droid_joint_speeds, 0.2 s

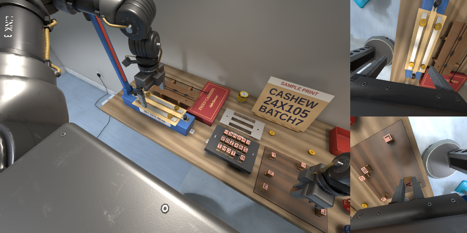R joints 98 40 -115 130 -71 -7 98, 400 -265 89, 1 0 -100, -98 19 -1, 19. L joints 123 48 -122 126 -72 14 73, 430 330 209, 0 0 -100, 100 -2 0, 110. Torso joints 763. Base. Camera 113 37 623, 52 31 -80, 51 -86 0

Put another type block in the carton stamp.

[0.09, -0.56, 0.18, -0.10, -0.04, 0.25, 0.29, 1.00, 0.00, -0.01, 0.00, 0.00, 0.00, 0.00, 0.00, 0.00, 0.000, 0.000, 0.000, 0.00]
